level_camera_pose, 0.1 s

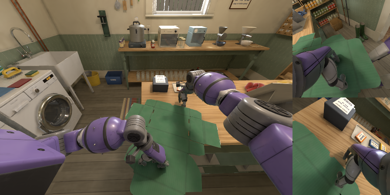R 228 467 441, -2 93 -37, 6 37 93, 29, tips 16 16 107, 16 78 107, 6 44 74, -10 40 66. L 22 501 112, -22 96 -19, -97 -21 7, 29, tips 16 -16 107, 16 -78 107, 6 -44 74, -10 -40 66. Base. Head 20 42. Camera 1379, 0 67 74, 100 0 0
R557617360498593463506537593029t500500500i500500500m500500500r500500500 L505625278478596481403479507029t500500500i500500500m500500500r500500500 B500500500 E500500

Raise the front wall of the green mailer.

R557618360498593463506537593029i500499500 L506630279
